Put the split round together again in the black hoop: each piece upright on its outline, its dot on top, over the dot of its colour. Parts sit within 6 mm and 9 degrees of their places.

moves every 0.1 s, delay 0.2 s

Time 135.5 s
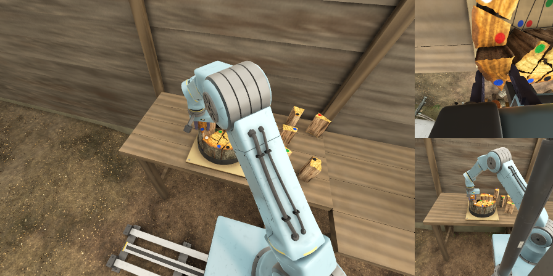C552 R492648377500600501599500488039e513552313

R499509500
R499506500
R499503500
hold
hold
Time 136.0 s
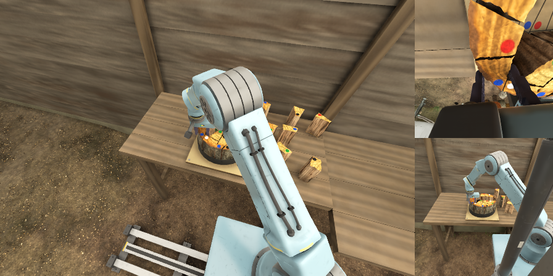C552 R492654378500600501599500488039e512555315

hold
R500501500499500500510
R500501500499500500506
hold
hold
hold
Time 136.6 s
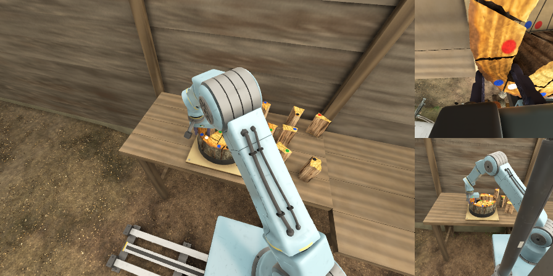C552 R492654378500600500599500488047e512555315

hold
R499498500
R499495500
R500484501
R506475502500500500515
R526477506500498500500
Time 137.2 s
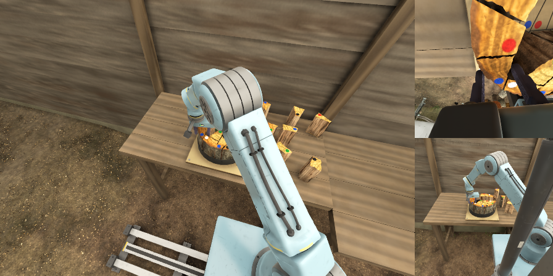C552 R491651378500600500599500488045e512554314

R546486510500495500527
R556493512500492500500
R558496512500488500500
R559498512500483500500
R558498512500480500500
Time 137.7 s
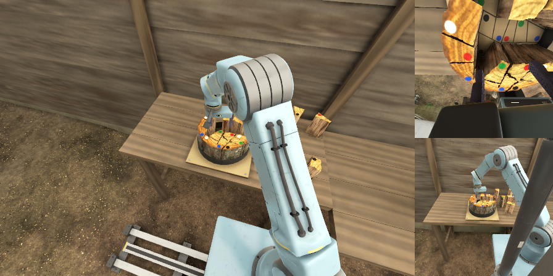C552 R512644382500600500600500497072e523549315

R559499512500479500500
R559500513500479500500
R558501513500478500500
R558500512500478500500
R558500512500479500500e534507507
